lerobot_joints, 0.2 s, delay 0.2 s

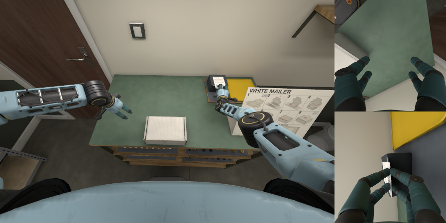R joints 54 17 -122 20 -30 -33 -21, 708 -369 936, 93 -26 -28, -27 8 -96, 0, tips 18 -6 130, 19 5 130, -19 5 130, -19 -6 130. L joints 88 63 -112 118 59 -61 -61, 467 241 1040, 33 -1 -95, 57 80 19, 85, tips 19 51 132, 19 -51 131, -19 -51 131, -19 51 131. Torso joints 887. Base. Head 0 58. Camera 123 1 1572, 53 0 -85, 0 -100 0
{"right_j1.pos": 54.4, "right_j2.pos": 16.5, "right_j3.pos": -122.0, "right_j4.pos": 19.8, "right_j5.pos": -30.4, "right_j6.pos": -33.0, "right_j7.pos": -20.7, "right_grip.pos": 0, "right_thumb_x.pos": 18.4, "right_thumb_y.pos": -5.6, "right_thumb_z.pos": 130.1, "right_index_x.pos": 18.6, "right_index_y.pos": 5.5, "right_index_z.pos": 130.4, "right_middle_x.pos": -18.6, "right_middle_y.pos": 5.3, "right_middle_z.pos": 130.4, "right_ring_x.pos": -18.6, "right_ring_y.pos": -5.9, "right_ring_z.pos": 130.2, "left_j1.pos": 87.9, "left_j2.pos": 62.8, "left_j3.pos": -111.5, "left_j4.pos": 118.4, "left_j5.pos": 59.1, "left_j6.pos": -60.6, "left_j7.pos": -61.0, "left_grip.pos": 77, "left_thumb_x.pos": 18.5, "left_thumb_y.pos": 50.6, "left_thumb_z.pos": 131.5, "left_index_x.pos": 18.6, "left_index_y.pos": -51.1, "left_index_z.pos": 131.3, "left_middle_x.pos": -18.6, "left_middle_y.pos": -50.6, "left_middle_z.pos": 131.2, "left_ring_x.pos": -18.6, "left_ring_y.pos": 50.7, "left_ring_z.pos": 131.5, "t1.pos": 887.0, "forward.pos": 0.0, "left.pos": 0.0, "turn_left.pos": 0.0, "pan.pos": 0.0, "tilt.pos": 58.1}

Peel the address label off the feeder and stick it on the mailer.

{"right_j1.pos": 64.0, "right_j2.pos": 28.7, "right_j3.pos": -120.1, "right_j4.pos": 44.3, "right_j5.pos": -19.4, "right_j6.pos": -36.0, "right_j7.pos": -38.4, "right_grip.pos": 1, "right_thumb_x.pos": 18.4, "right_thumb_y.pos": 8.1, "right_thumb_z.pos": 123.1, "right_index_x.pos": 18.6, "right_index_y.pos": -14.1, "right_index_z.pos": 118.6, "right_middle_x.pos": -18.6, "right_middle_y.pos": -14.3, "right_middle_z.pos": 118.6, "right_ring_x.pos": -18.6, "right_ring_y.pos": 15.0, "right_ring_z.pos": 118.3, "left_j1.pos": 87.9, "left_j2.pos": 62.8, "left_j3.pos": -111.5, "left_j4.pos": 118.5, "left_j5.pos": 59.1, "left_j6.pos": -60.6, "left_j7.pos": -61.0, "left_grip.pos": 77, "left_thumb_x.pos": 18.6, "left_thumb_y.pos": 50.5, "left_thumb_z.pos": 131.6, "left_index_x.pos": 18.6, "left_index_y.pos": -51.5, "left_index_z.pos": 131.2, "left_middle_x.pos": -18.6, "left_middle_y.pos": -51.0, "left_middle_z.pos": 131.1, "left_ring_x.pos": -18.6, "left_ring_y.pos": 51.1, "left_ring_z.pos": 131.4, "t1.pos": 887.0, "forward.pos": 0.0, "left.pos": 0.0, "turn_left.pos": 0.0, "pan.pos": 0.1, "tilt.pos": 58.0}
